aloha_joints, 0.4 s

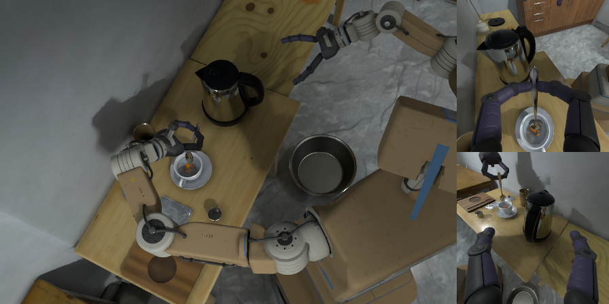R joints 71 21 -59 62 -52 17 137, 557 -18 269, 22 88 -42, 97 -24 0, 126, tips 0 -74 146, 0 74 147. L joints 78 62 -77 70 -57 45 127, 485 330 245, 27 -81 -53, -95 -31 0, 3, tips 0 12 129, 0 -8 130. Torso joints 481. Base. Camera -113 408 1513, 36 -10 -93, -42 -90 -7
[1.354, 1.085, -1.347, 1.220, -1.002, 0.782, 2.210, 0.02, 0.000, 0.012, 0.129, 0.000, -0.008, 0.130, 1.242, 0.371, -1.036, 1.083, -0.915, 0.303, 2.398, 1.00, 0.000, -0.074, 0.146, 0.000, 0.074, 0.147, 0.481, 0.000, 0.000, 0.000]

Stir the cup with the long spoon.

[1.326, 1.072, -1.354, 1.195, -0.981, 0.786, 2.190, 0.00, 0.000, 0.011, 0.128, 0.000, -0.006, 0.129, 1.243, 0.371, -1.036, 1.082, -0.916, 0.303, 2.397, 1.00, 0.000, -0.074, 0.146, 0.000, 0.074, 0.147, 0.481, 0.000, 0.000, 0.000]
